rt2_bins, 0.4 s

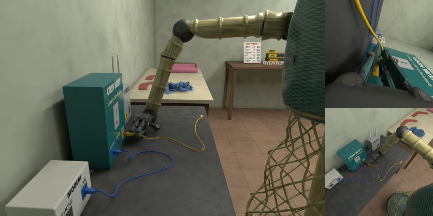R 798 -89 50, 22 98 1, 0 -1 100, 12. Base. Camera 662 871 502, 1 -95 -33, -100 -1 0

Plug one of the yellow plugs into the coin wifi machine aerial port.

0 135 128 129 128 128 128 240 128 128 128
